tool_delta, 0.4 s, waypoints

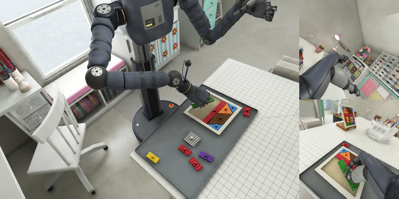R 160 720 617, 20 93 31, 84 0 -54, 0, tips 15 37 125, 16 59 125, 7 44 69, -10 41 61, -21 40 55. L 340 362 727, -66 -5 -75, -73 29 62, 96, tips 15 12 123, 21 -106 124, 4 -106 125, -13 -107 122, -28 -104 102. Camera 794, -10 74 67, 99 14 0

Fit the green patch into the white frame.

R529493513513500468499t501504499i500496499m500500500r500500500l500500500 L500500500500500500500
